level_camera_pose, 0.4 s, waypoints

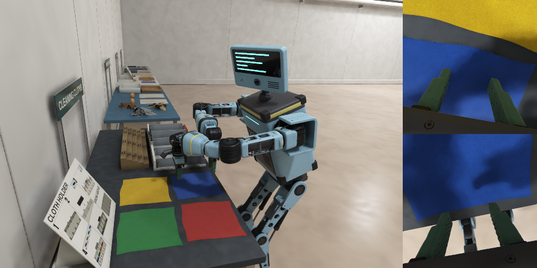R 84 660 1251, 0 100 0, -25 0 97, 52. L -102 679 1199, 0 100 1, -26 -1 97, 52. Base. Camera 743, 1 34 94, 100 -4 0
R521665563500600500475500597052 L474670550500600501474499597052 B500500500

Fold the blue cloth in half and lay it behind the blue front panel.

R521685562500600500475500597052 L475685550500600501474499597052
